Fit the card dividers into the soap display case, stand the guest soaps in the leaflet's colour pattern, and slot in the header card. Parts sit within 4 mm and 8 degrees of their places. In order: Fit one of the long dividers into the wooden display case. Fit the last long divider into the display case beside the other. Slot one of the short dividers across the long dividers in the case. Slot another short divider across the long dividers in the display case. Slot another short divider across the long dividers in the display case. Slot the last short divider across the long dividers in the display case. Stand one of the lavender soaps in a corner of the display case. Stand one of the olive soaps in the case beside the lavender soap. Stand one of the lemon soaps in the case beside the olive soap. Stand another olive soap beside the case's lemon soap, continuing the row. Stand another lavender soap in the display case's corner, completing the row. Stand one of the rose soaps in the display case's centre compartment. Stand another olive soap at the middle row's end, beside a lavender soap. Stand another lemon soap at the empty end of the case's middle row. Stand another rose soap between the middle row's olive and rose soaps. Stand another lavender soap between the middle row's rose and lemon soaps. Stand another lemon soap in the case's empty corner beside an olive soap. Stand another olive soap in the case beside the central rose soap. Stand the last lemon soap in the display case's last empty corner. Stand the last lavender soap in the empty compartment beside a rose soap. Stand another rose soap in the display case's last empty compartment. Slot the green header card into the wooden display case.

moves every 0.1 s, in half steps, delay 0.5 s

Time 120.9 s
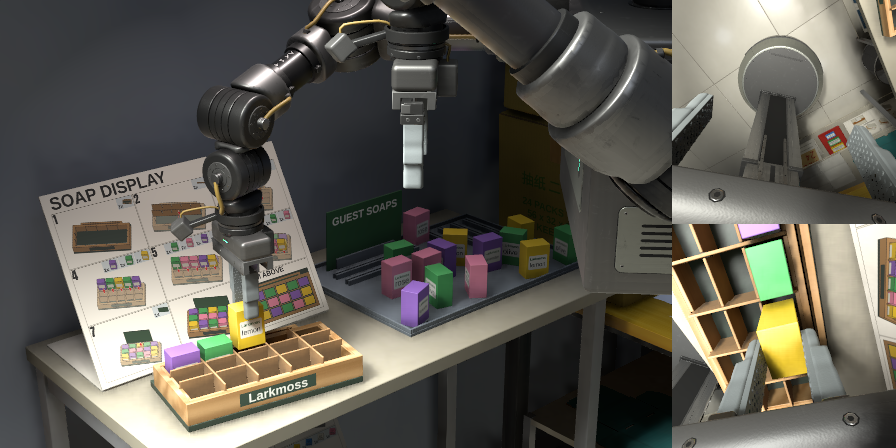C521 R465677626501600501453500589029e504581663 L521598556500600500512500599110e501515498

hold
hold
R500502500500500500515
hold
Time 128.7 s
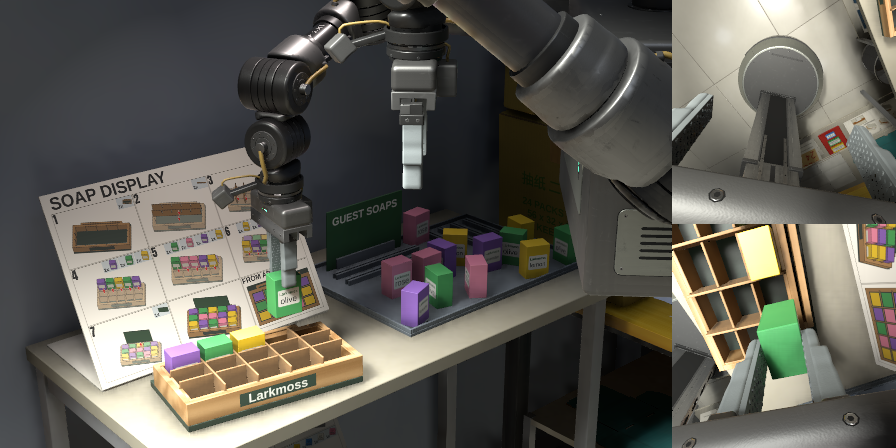C521 R478668634500600501453499588029e513574679 L521598556500600500512500599110e501516498

R500502500
R500510500501500498500
R500524500502500496500
R500544500
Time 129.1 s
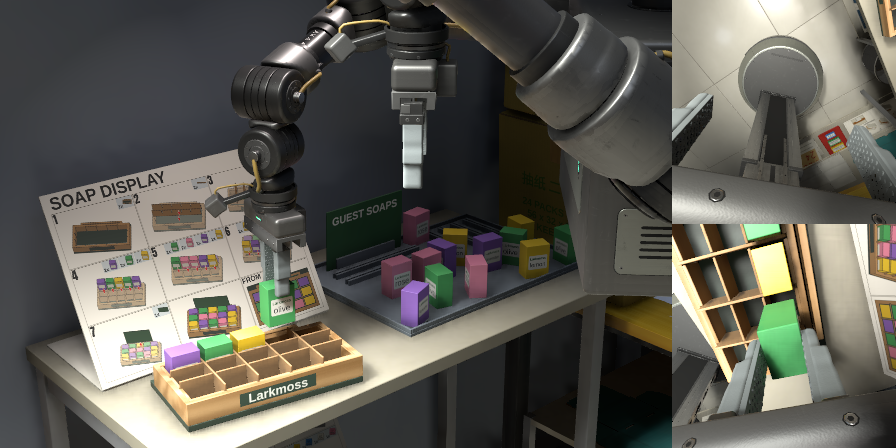C521 R476669632500600500453500588029e510575676 L521598556500600500512500599110e501516498

R500560500
R499562502
R500554500
R500542500
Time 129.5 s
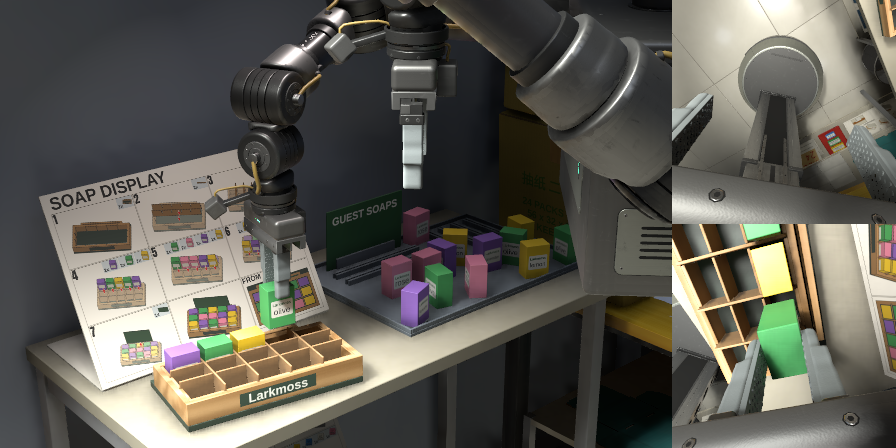C521 R476671632500600500453500588029e510576675 L521598556500600500512500599110e501516498

R500530500
R502516501
hold
hold
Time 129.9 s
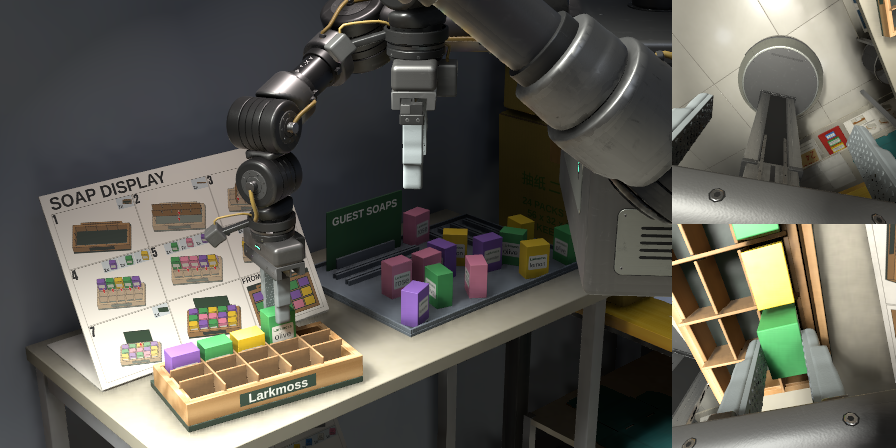C521 R476683632502600501453500588029e509584673 L521598556500600500512500599110e501516498

hold
R501502498500500500515
hold
hold
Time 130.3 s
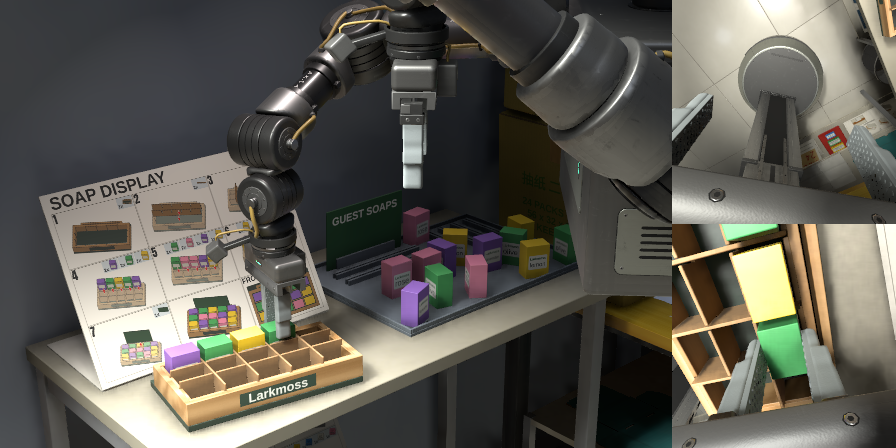C521 R476687632501600501453500588029e509587672 L521598556500600500512500599110e501516498

R500502500
R500498500
R500486500
R502472501
R511458505500498500500
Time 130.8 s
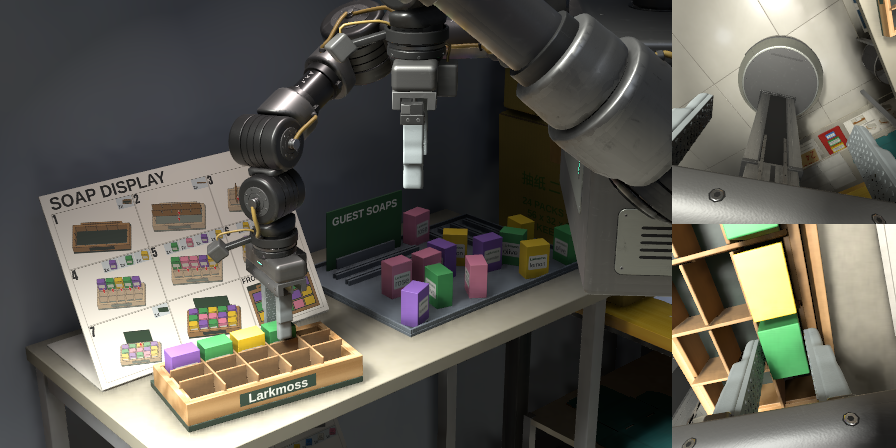C521 R476687632500600501453500588044e509587672 L521598556500600500512500599110e501516498

R524450509500496500500
R553454518498488499500e522460542
R581468529498480499500e535468556
R607486544501472498500e551484570
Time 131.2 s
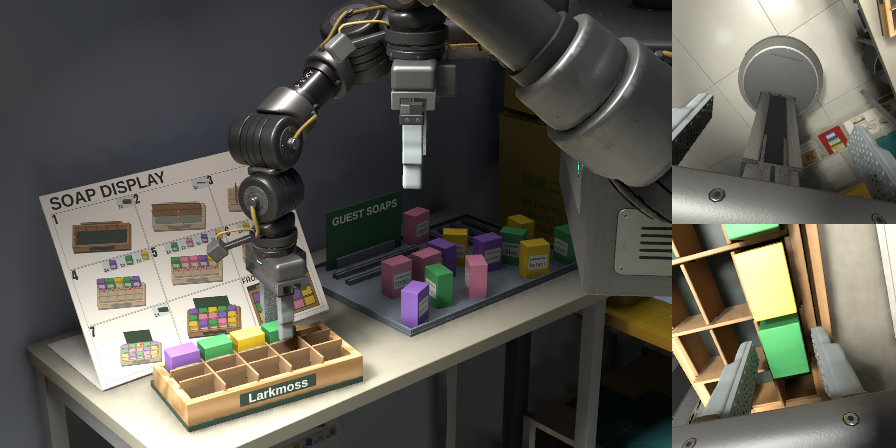C521 R476686632501600501453500588044e509586672 L521598556500600500512500599110e501516498

R621498553500466500500e564500579
R624504561500462500500e575504584
R622508569498462499500e586502585
R615510579499462497500e599506586
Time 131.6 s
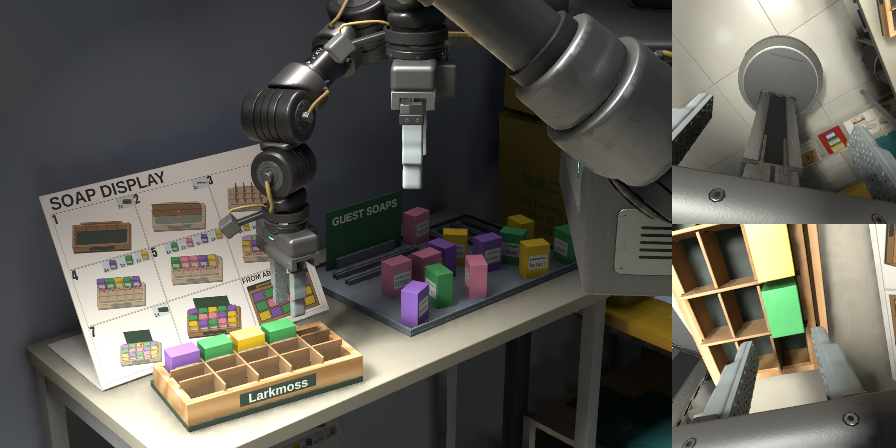C521 R483677634500600501449500586044e511580677 L521598556500600500512500599110e501516498

R606510585498462499500e613504584
R594514582500466500500e614510573
R580518573500472500500
R554520550
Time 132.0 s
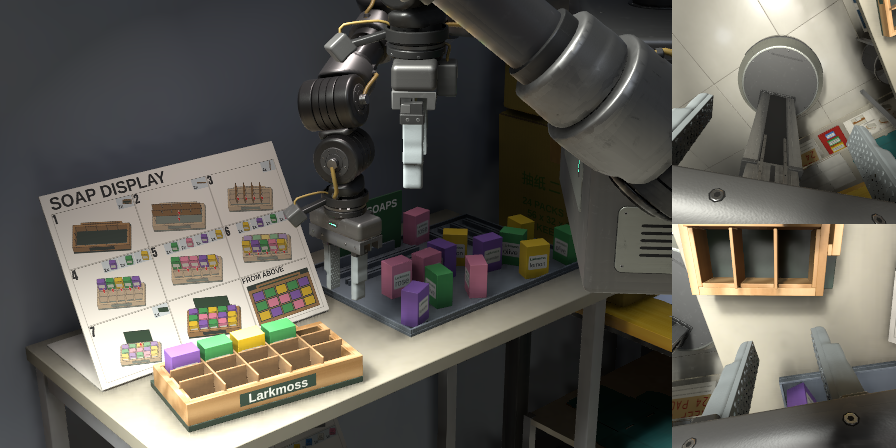C521 R505676645500600501431499572044e523578692 L521598556500600500512500599110e501515498

R532522531501494498500
R512516512
hold
R498500499500500500500
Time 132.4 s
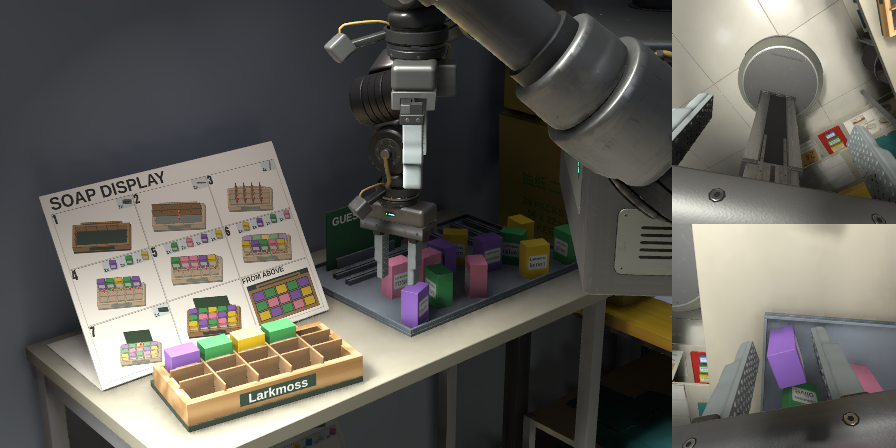C521 R524679660499600500415500553044e544580708 L521598556500600500512500599110e501516498

hold
hold
R501504503500502500500
R497510505
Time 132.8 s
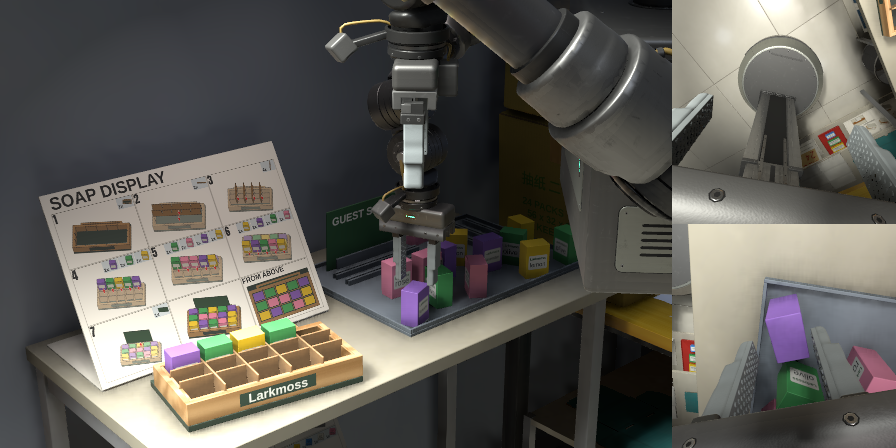C521 R530682666500600500413500549044e554582713 L521598556500600500512500599110e501515498

R497518505500502500500
R499524502
R502524501
R500522500
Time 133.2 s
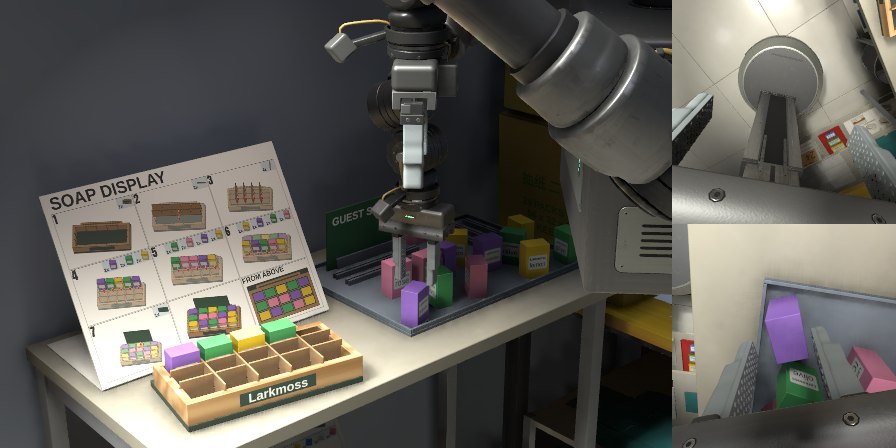C521 R530682666500600500413500549044e554582713 L521598556500600500512500599110e501515498

hold
hold
R501500498
hold
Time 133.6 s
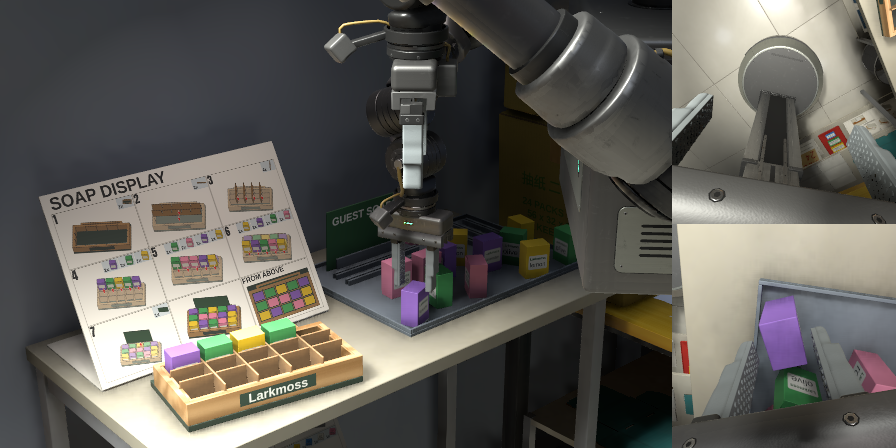C521 R530686667500600500414500550044e554584713 L521598556500600500512500599110e501515498

hold
R500500500
R500500500500500500495
hold
R500500500500500500495
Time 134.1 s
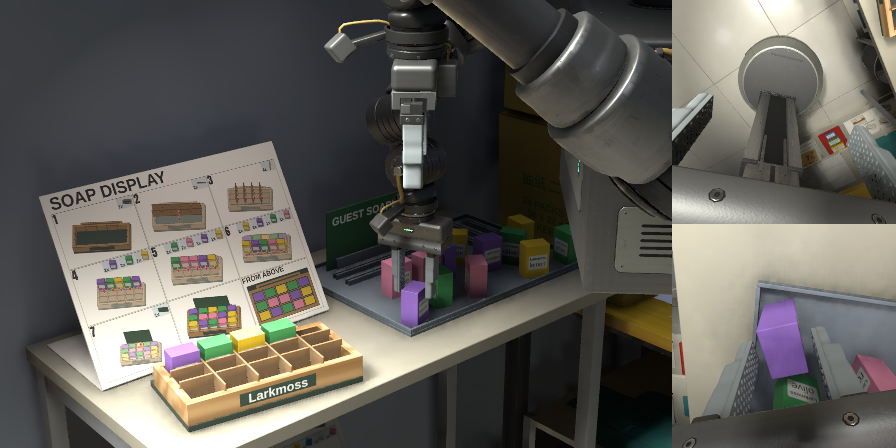C521 R530688667500600500413500550044e554585712 L521598556500600500512500599110e501515498

R500500500500500500495
R500500500500500500495
R500500500500500500495
R500500500500500500495
hold
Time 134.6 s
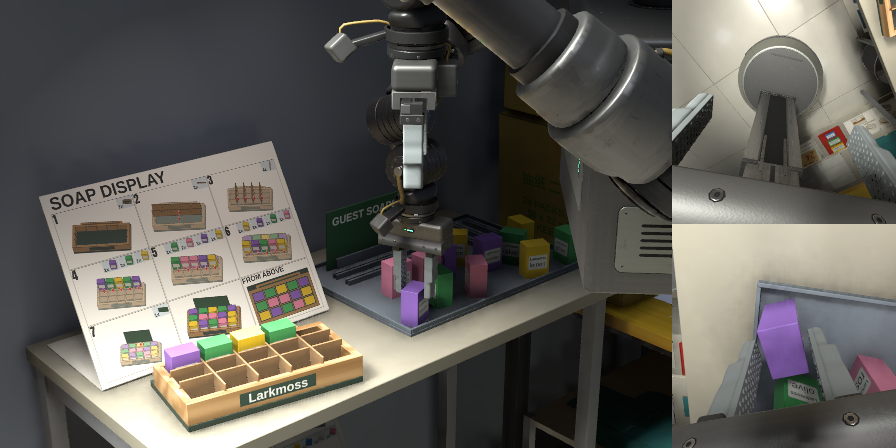C521 R530688667500600500413500550039e554585713 L521598556500600500512500599110e501515498

R500496500500500500495
R500486500
R501470498
R501452498
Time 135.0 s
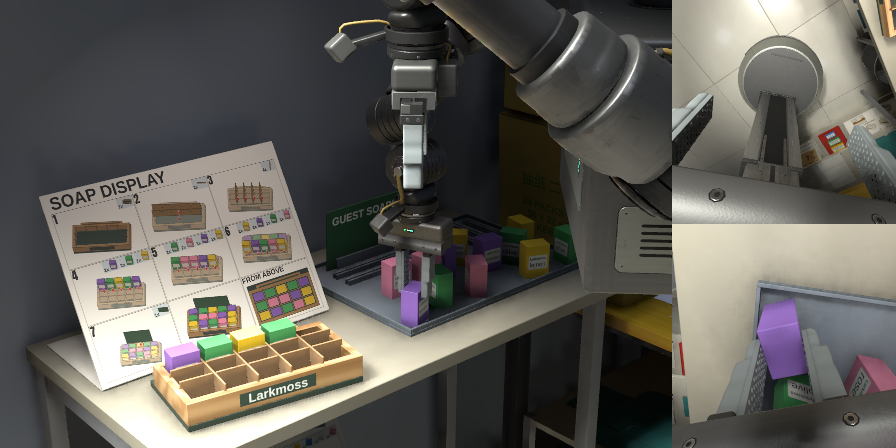C521 R530688667500600500413500550030e554585713 L521598556500600500512500599110e501515498

R497438496500502500500
R485442489500504500500
R468452478500508500500e464470483
R441464461501518498500e427470468
R419468446501530498500
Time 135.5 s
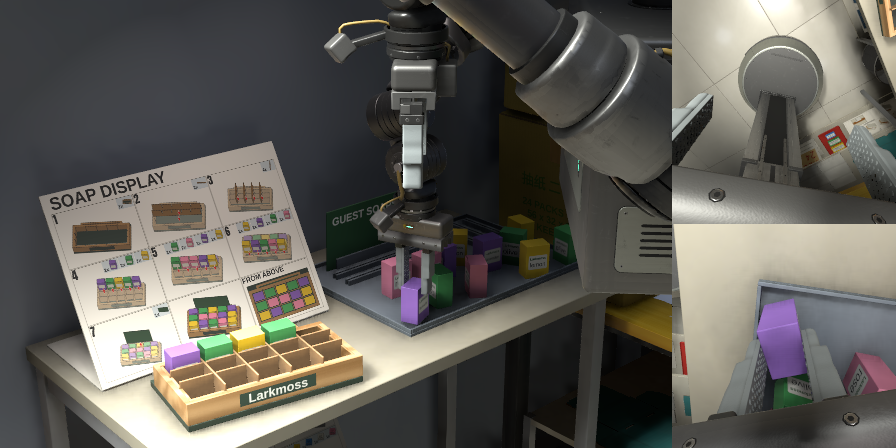C521 R530685667500600500413500550029e555583713 L521598556500600500512500599110e501515498

R405472435500538500500
R402478432500540500500
R400482431499542502500
R403484434499540502500
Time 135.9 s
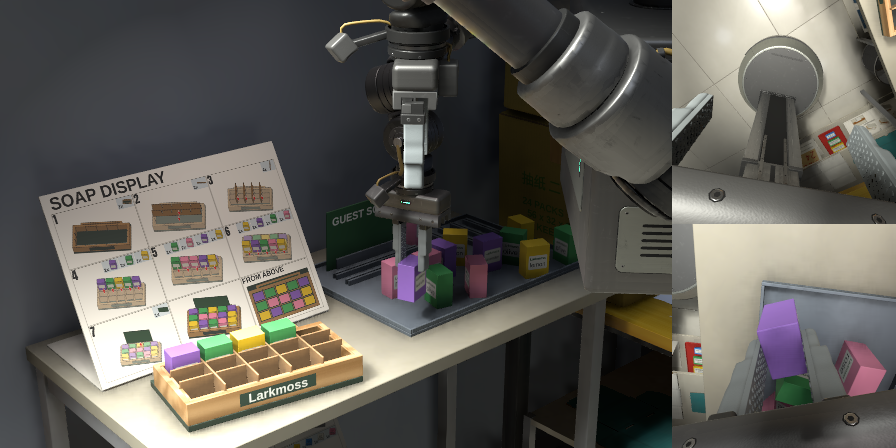C521 R527675665499600500415500552029e553578713 L521598556500600500512500599110e501516498

R408490437500538500500e425492429
R415496442500532500500e434494434
R435504456502522501500
R459510474501510503500
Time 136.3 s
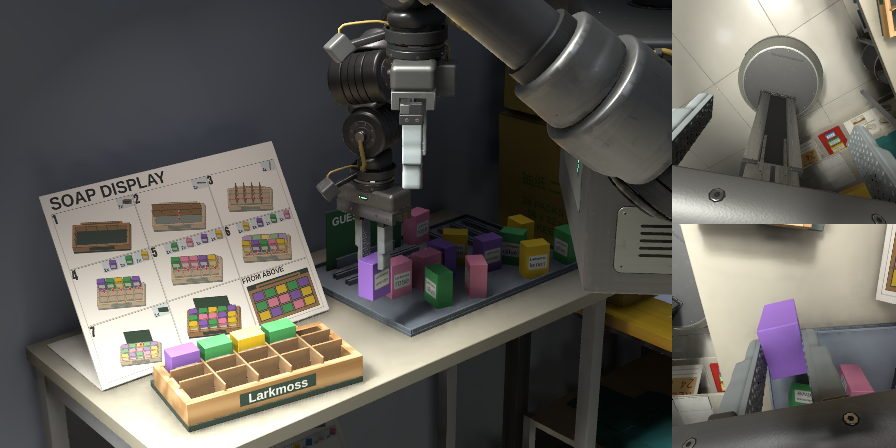C521 R510670654500600500429500570029e535574702 L521599556500600500512500599110e501515498

R484510488
hold
hold
hold
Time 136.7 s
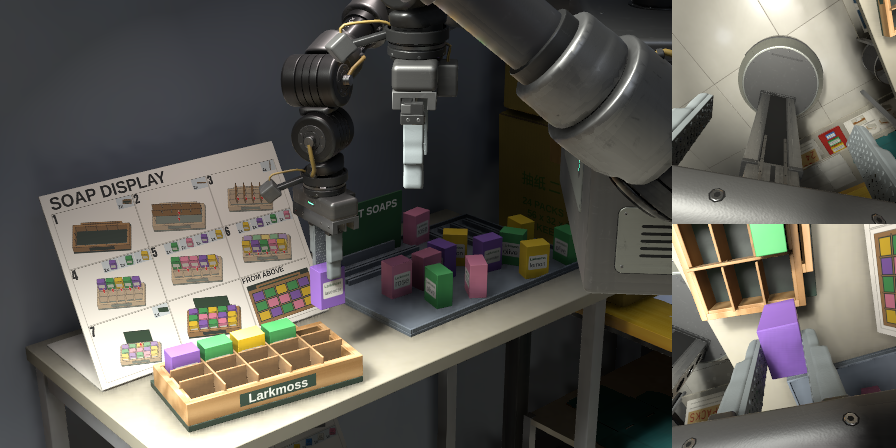C521 R493668641501600500449500586029e520573689 L521598556500600500512500599110e501515498

hold
R499512502501500498500
R499526502
R501546503501502498500
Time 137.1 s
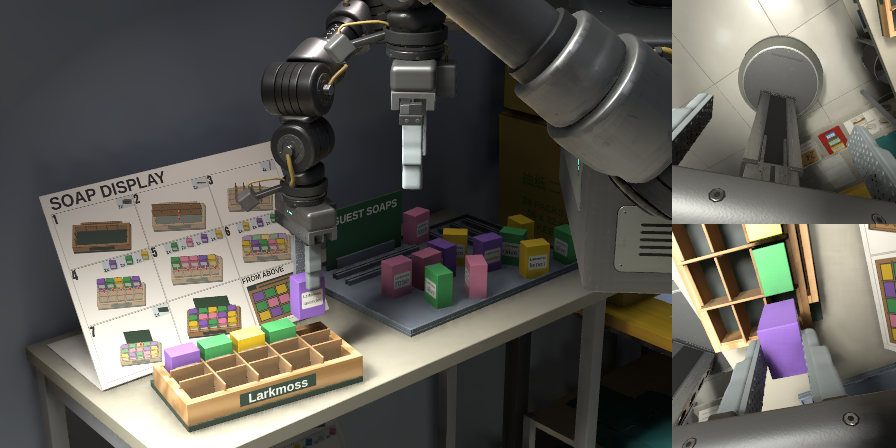C521 R487669638500600500453500588029e516574684 L521599556500600500512500599110e501515498

R501558503
R501562503
R500554500
R501542498
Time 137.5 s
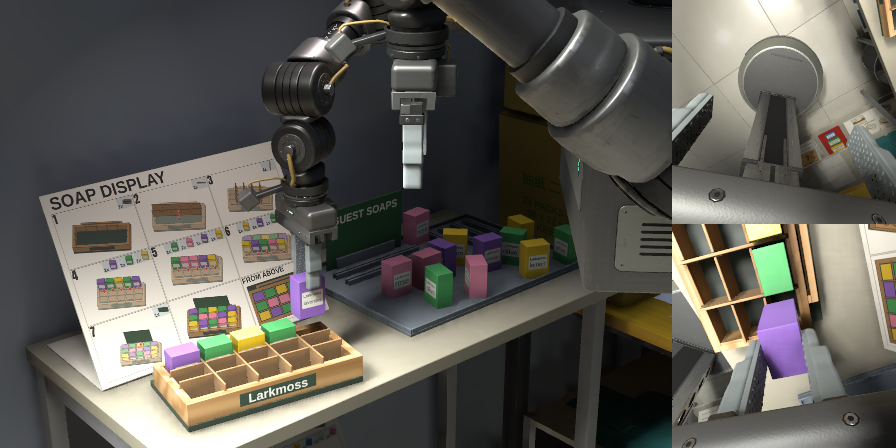C521 R487671638500600501453500588029e516575684 L521598556500600500512500599110e501515498

R501530498
R500516500
hold
hold
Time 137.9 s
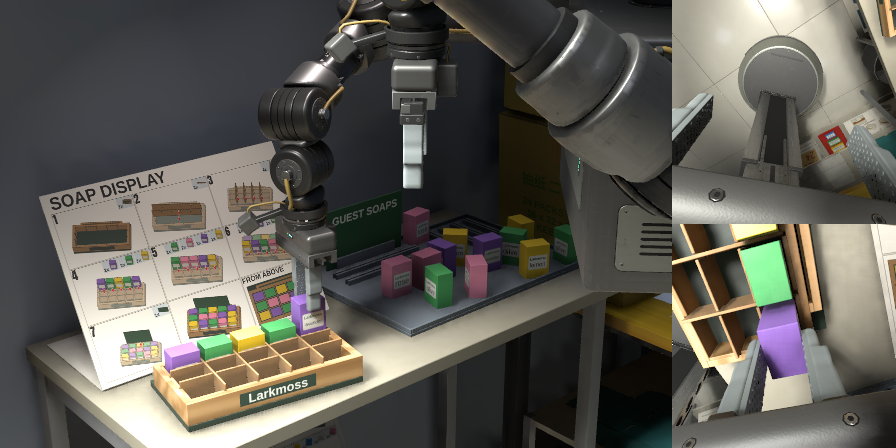C521 R487680638501600501454500589029e515581683 L521598556500600500512500599110e501515498

hold
R500500500500500500521
hold
hold
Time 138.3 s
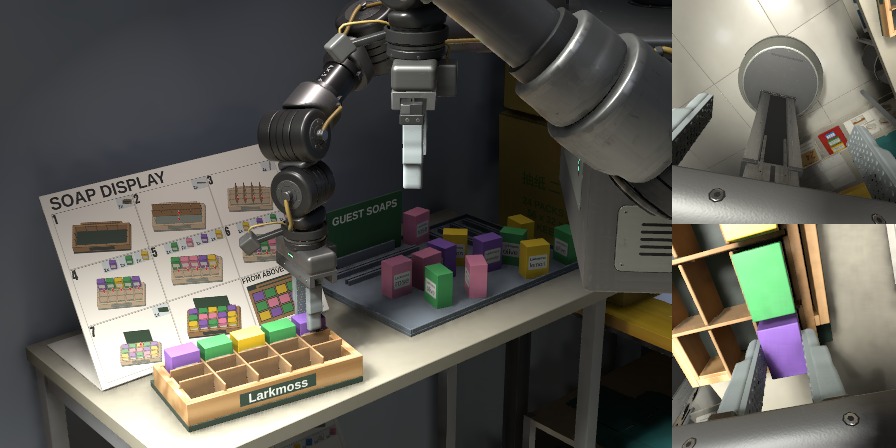C521 R487687638501600501453500588029e515586682 L521598556500600500512500599110e501515498

hold
hold
hold
R503494499
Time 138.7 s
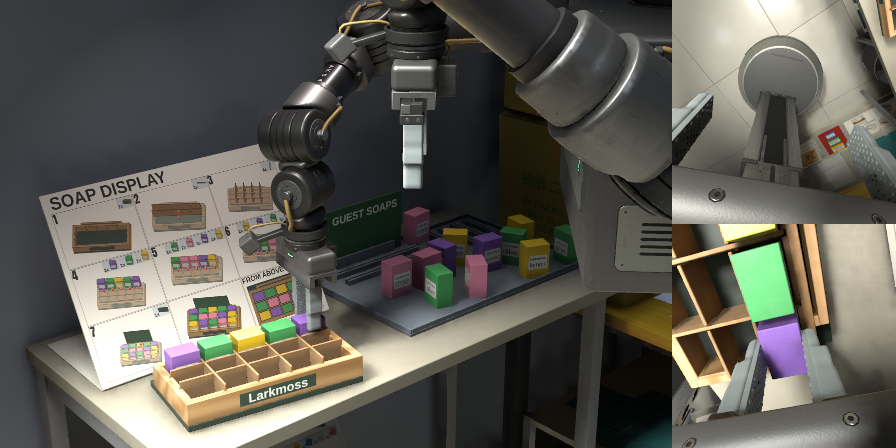C521 R487687638501600500453500588029e515586682 L521598556500600500512500599110e501515498

R502482501
R509464509500504500500
R519450520500510500500
R538448536500526500500e532464544
R556462555500546500500e552470562
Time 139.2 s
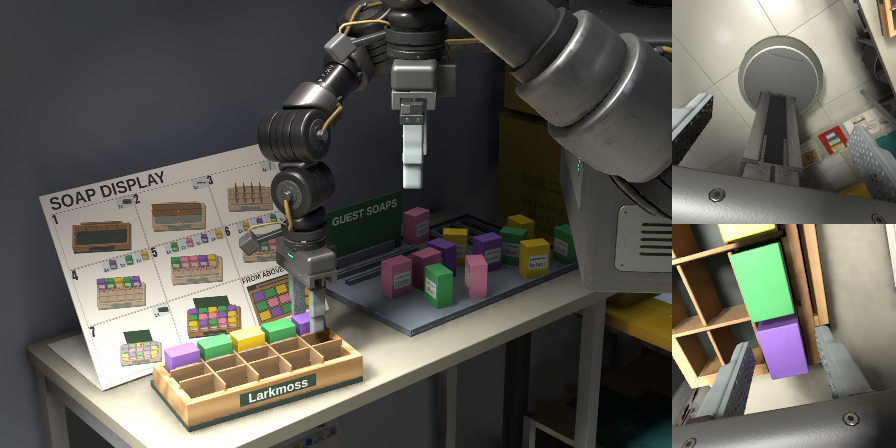C521 R487687638501600500453500588050e515586682 L521598556500600500512500599110e501515498

R569478570498564499500
R574492577498572499500
R572502582500574500500
R568508585500572500500
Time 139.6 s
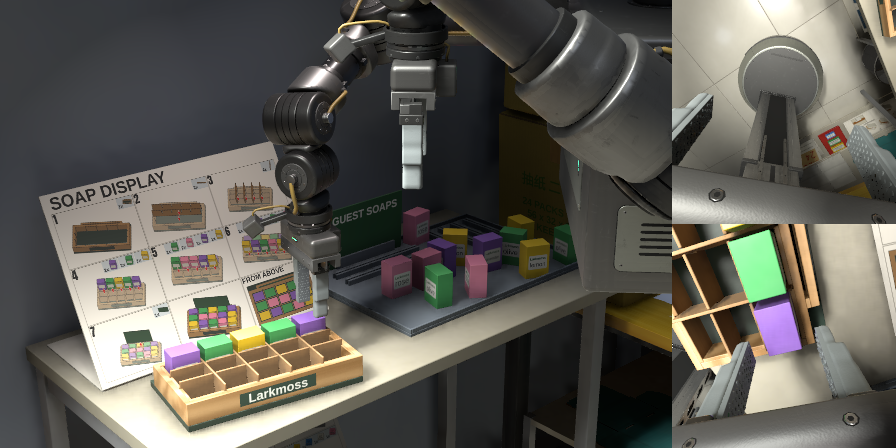C521 R491678642500600501460500592050e519580687 L521599556500600500512500599110e501515498

R562508589500572500500
R558506592500574500500
R553506594500574500500
R549506598501574498500
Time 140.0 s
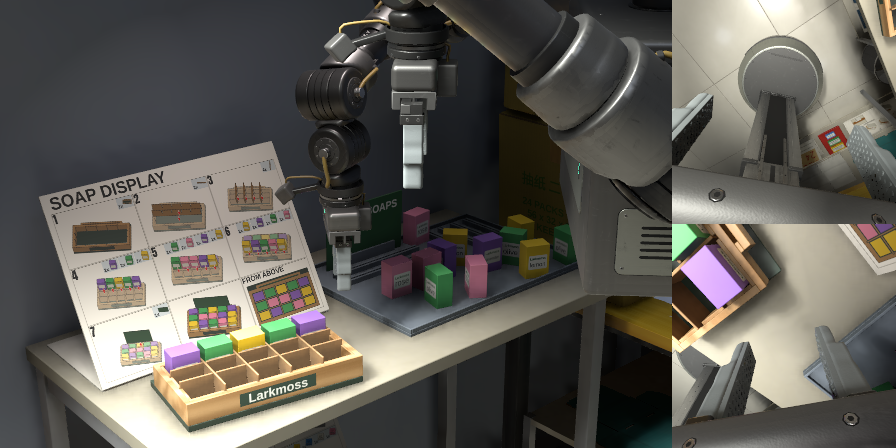C521 R502676654500600500498500600050e529579698 L521598556500600500512500599110e501516497

R545510596501568498500e588498533
R541514592500560500500e579498524
R533520575502546501500e560498517
R524522551502526501500
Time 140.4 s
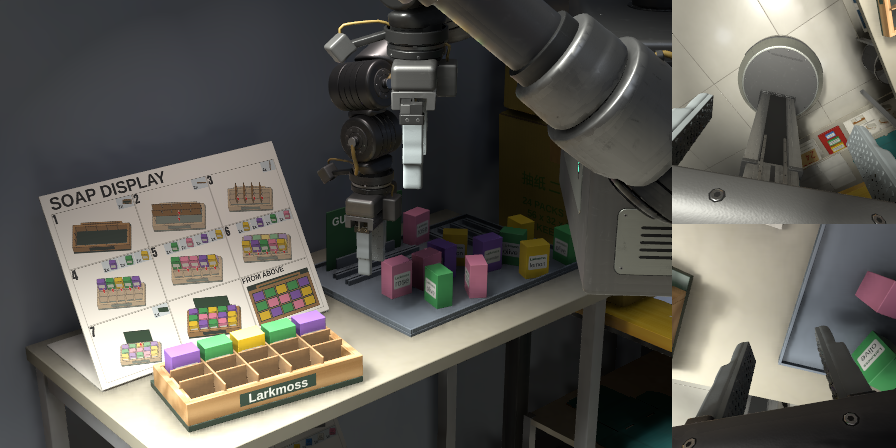C521 R514677671500600500545500589050e548580710 L521598556500600500512500599110e501516497

R510516525
R505508509
R499502502500500500500
R500500500
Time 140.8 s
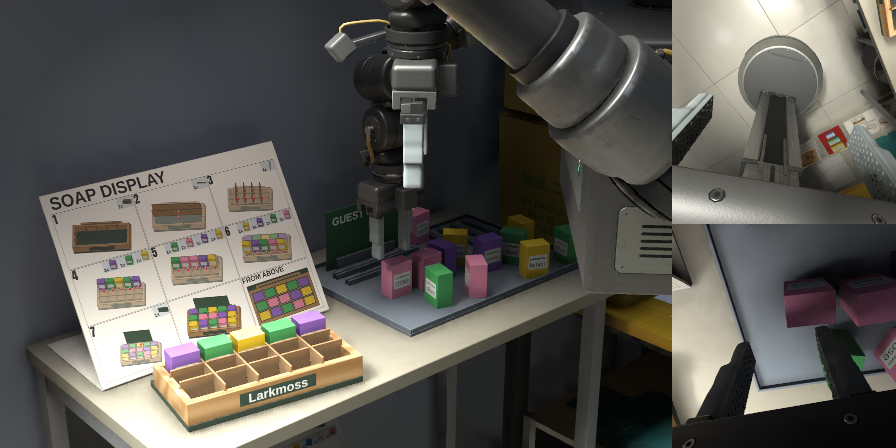C521 R523680691500600500581500559050e569580718 L521598556500600500512500599110e501515498

hold
hold
R498504499500498500500
R496510500
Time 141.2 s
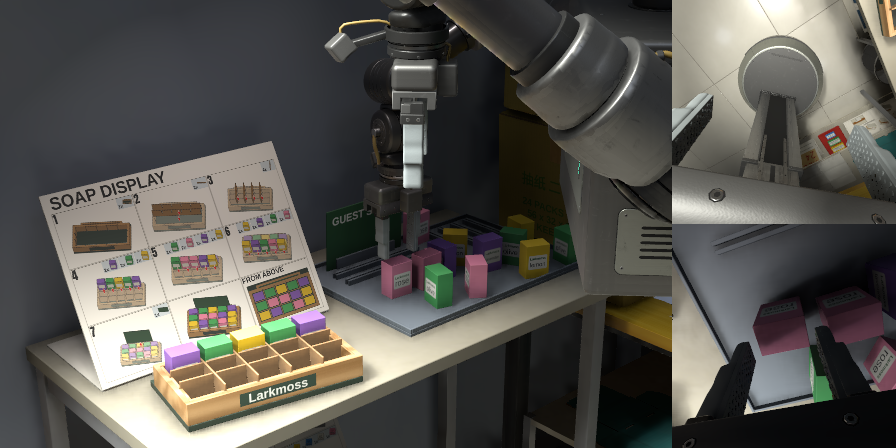C521 R525682694500600500583500556050e571581718 L521598556500600500512500599110e501516497

R496518500
R497524501
R500526500
R502522501
R501512498
R501504498
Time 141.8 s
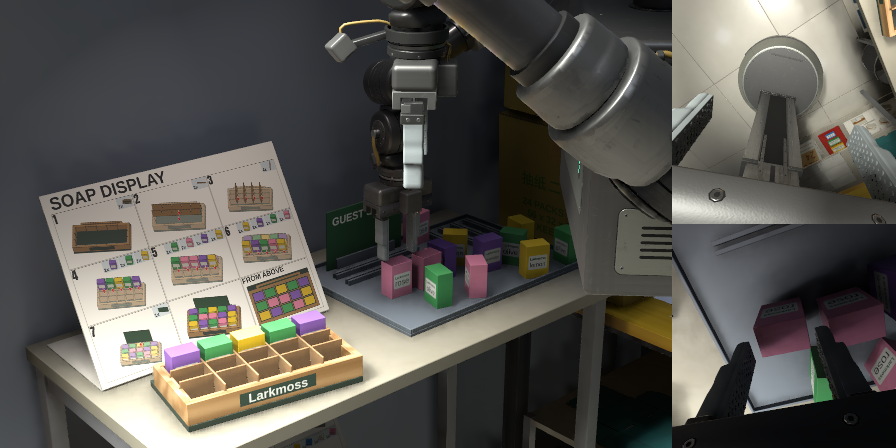C521 R524683694500600500583500556050e570581718 L521598556500600500512500599110e501516498

hold
R500500500
hold
R500500500500500500495
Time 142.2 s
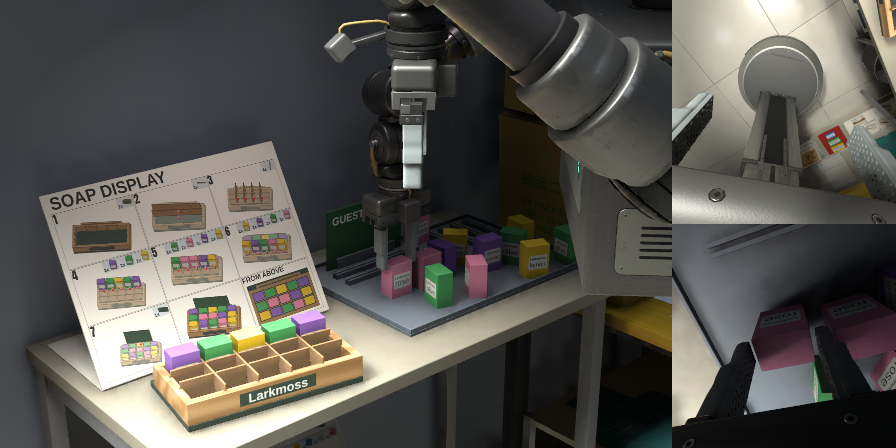C521 R524688694500600500582500557050e568583718 L521598556500600500512500599110e501516498

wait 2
R500498500500500500495
hold
R500500500
R500492500
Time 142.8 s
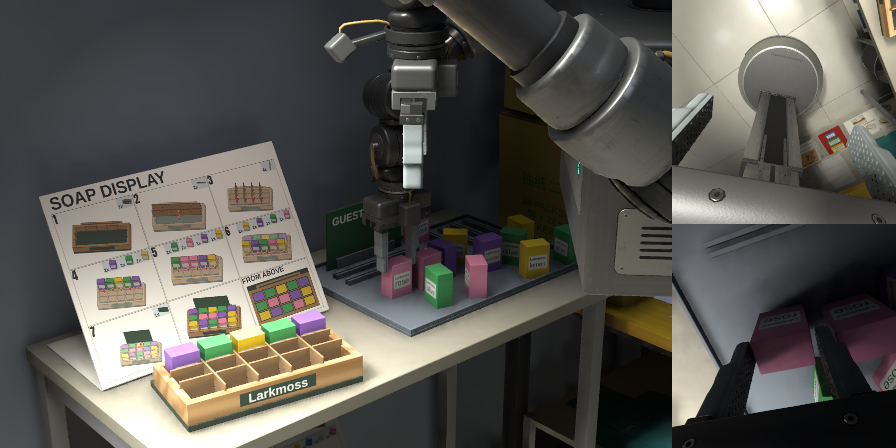C521 R524688694500600500582500557050e568583718 L521598556500600500512500599110e501516498

R500480500500500500495
R501460498
R501446498
R495440491
R489450481
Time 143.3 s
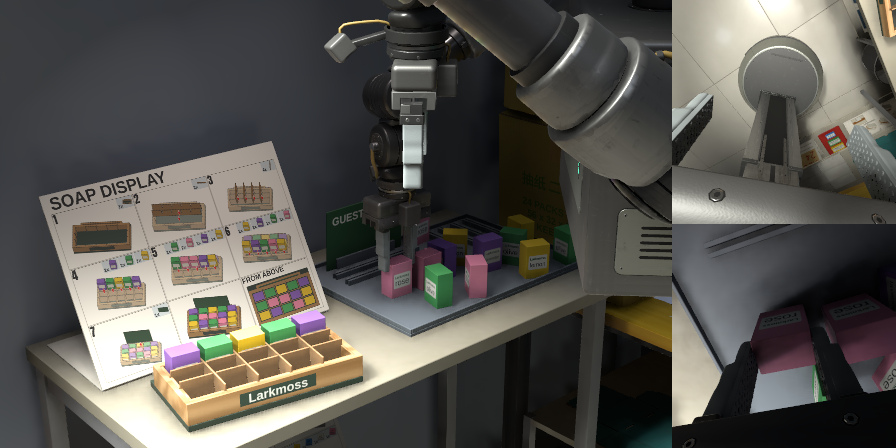C521 R524688694500600500582500557043e568583718 L521598556500600500512500599110e501516498

R470462460
R449470434
R434476409501502498500
R423482395501504498500e382488455 Le500498500
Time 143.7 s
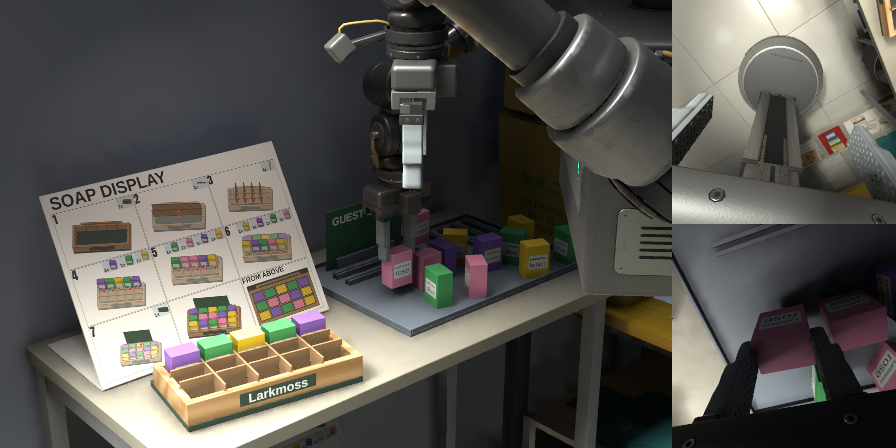C521 R524682694500600500582500557043e571581718 L521598556500600500512500599110e501516498

R419484386500506500500e372488444
R419486386500506500500
R421488386500506500500
R420488387497506501500
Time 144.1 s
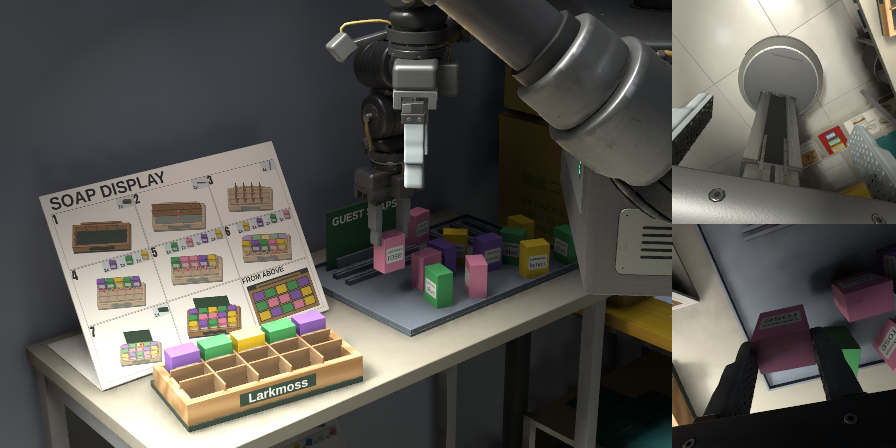C521 R518673686500600500583500556043e560578716 L521598556500600500512500599110e501516498

R419488386e397490414
R419488386499504502500e399476399 Le495498502
R419488386502504501500e404478390
R419490386500506500500e415486389
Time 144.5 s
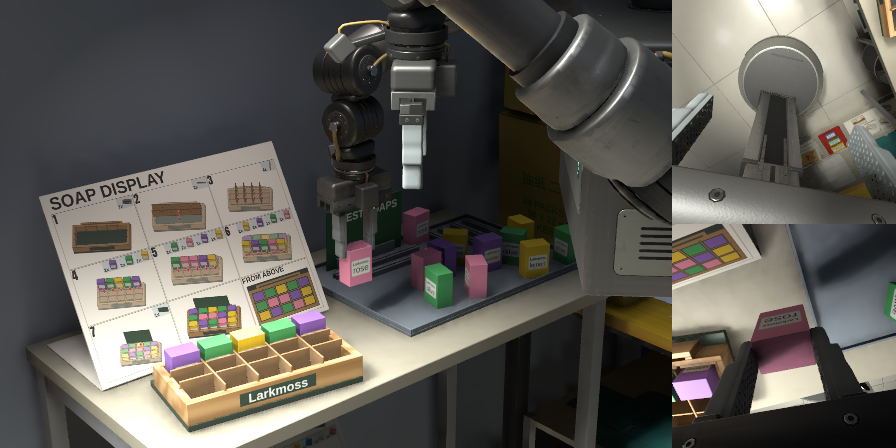C521 R502670664500600501585499553043e536577703 L521599556500600500512500599110e502516497

R422492393499506502500
R429498402499504502500
R447508424
R465512453
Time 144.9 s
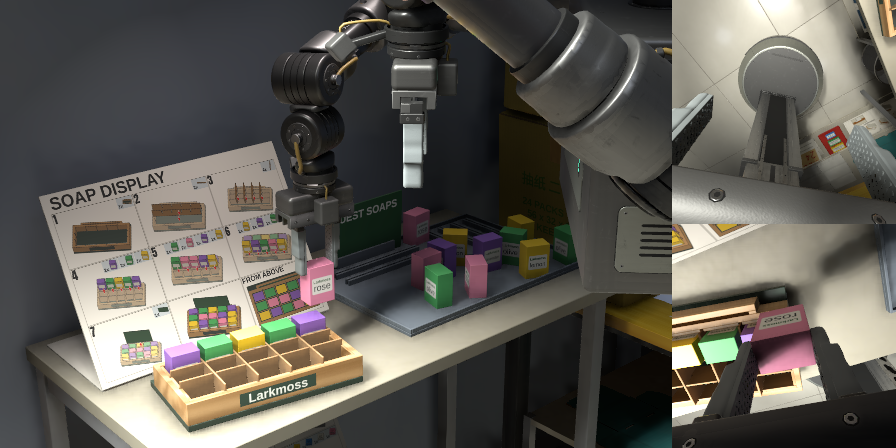C521 R489668645500600500586500551043e521575690 L521598556500600500512500599110e501515498

R482514476
hold
hold
hold
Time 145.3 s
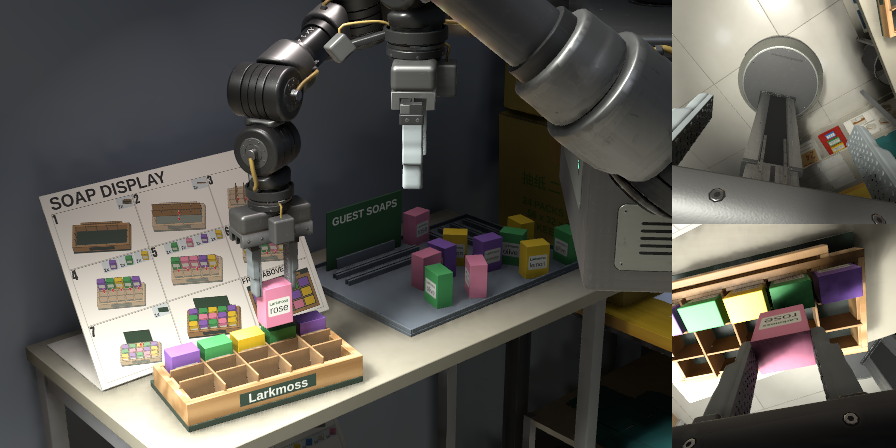C521 R474667624500600500588500548043e507574670 L521598556500600500512500599110e501515498

hold
R500510500498502499500
R500524500
R502546501
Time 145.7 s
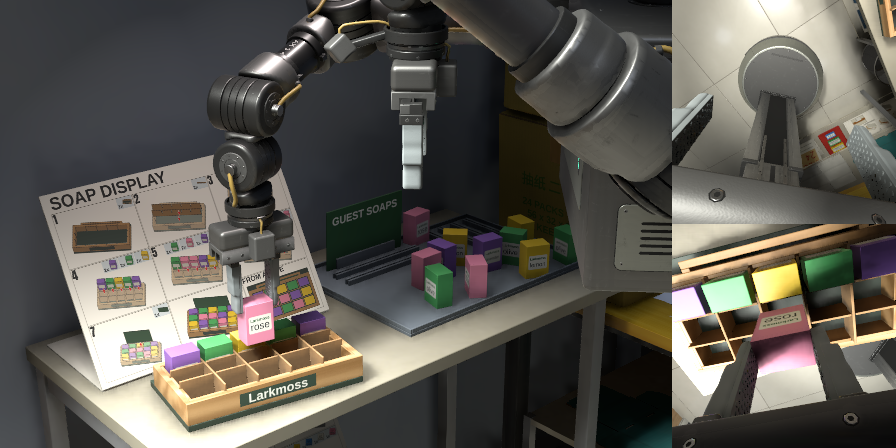C521 R469670618500600500588500548043e503576662 L521598556500600500512500599110e501515498

R502558501498500499500
R502560501
R499554502
R500542500
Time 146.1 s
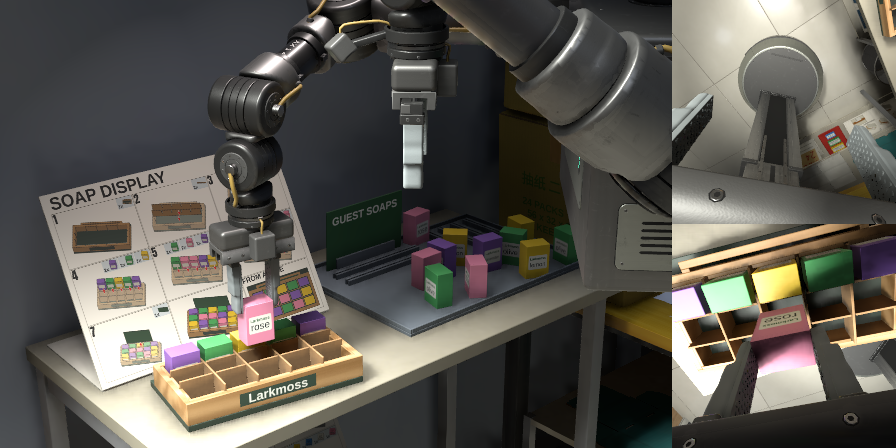C521 R469670618500600499588500547043e503576662 L521598556500600500512500599110e501515498

R500530500
R502516501
R500506500
hold
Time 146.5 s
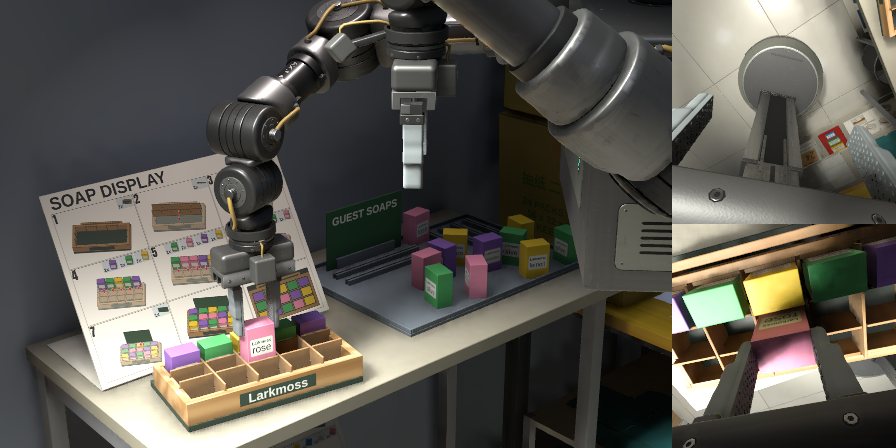C521 R469681618501600498588500547043e503585661 L521598556500600500512500599110e501515498

hold
hold
R500500500500500500515
hold
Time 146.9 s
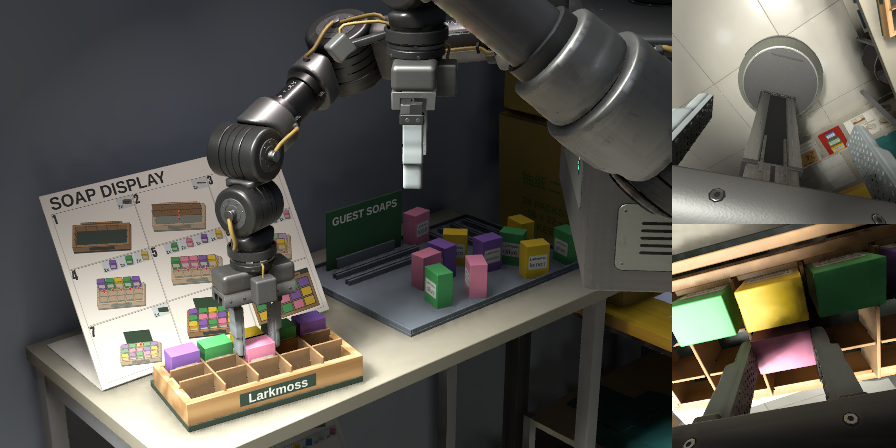C521 R469687618501600498588500547043e503588660 L521598556500600500512500599110e501515498

hold
hold
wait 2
R500492500
R500478500
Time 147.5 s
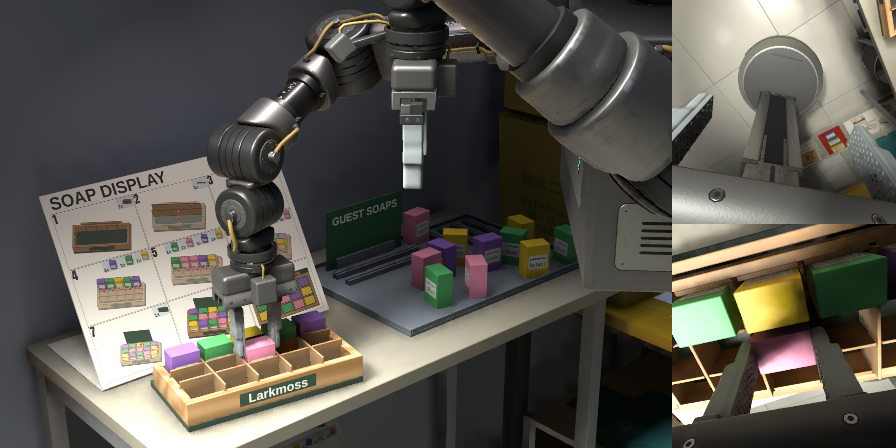C521 R469687618501600498588500547053e503588660 L521598556500600500512500599110e501515498

R506464505
R516454512500498500500
R537456533501488498500
R564462557500470500500e530460572
R589476579500452500500
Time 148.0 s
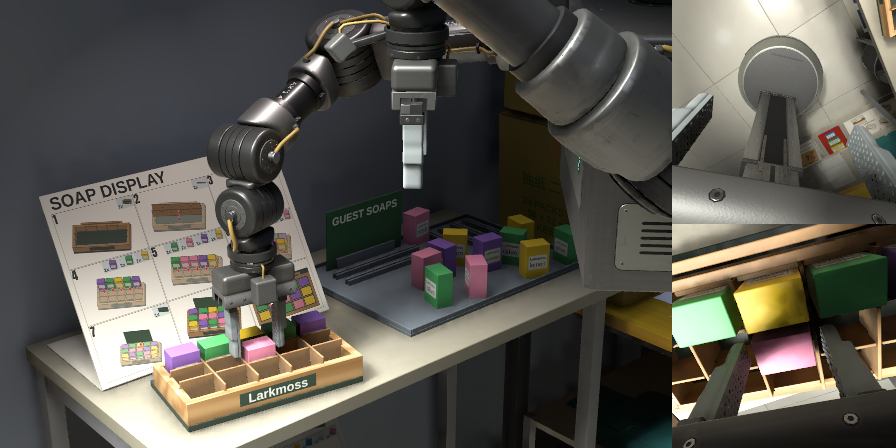C521 R469687618501600498588500547058e503588660 L521598556500600500512500599110e501515498

R601488590500438500500
R607500597501432498500
R609504598501430498500
R608506595501430498500
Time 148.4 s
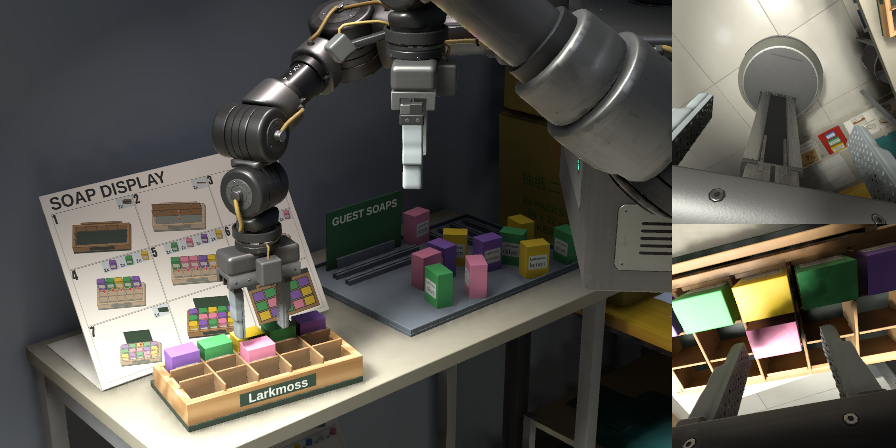C521 R472679620501600498587500549058e505583665 L521598556500600500512500599110e501515498

R608504595500428500500
R608506595500428500500
R607506597500430500500e616494581
R608506595500430500500e632502577
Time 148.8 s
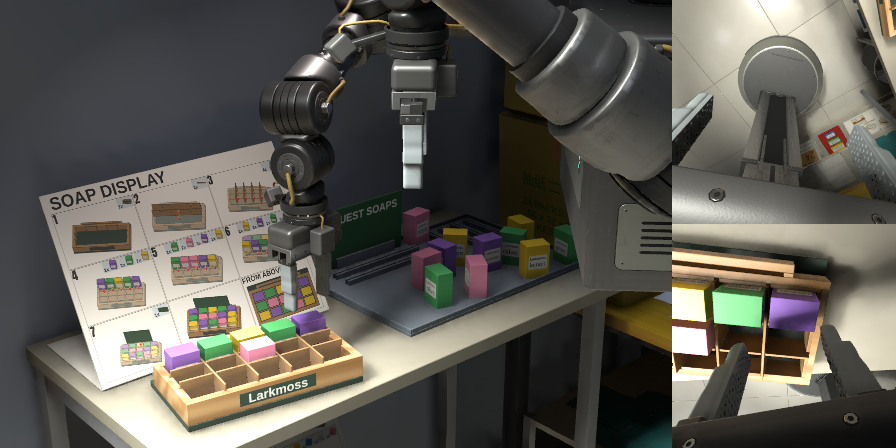C521 R492676639501600499559500581058e520577689 L521598556500600500512500599110e501515498

R608506595500428500500e653516574
R603510591502434501500e654518562
R593514584502446501500
R572518567500462500500
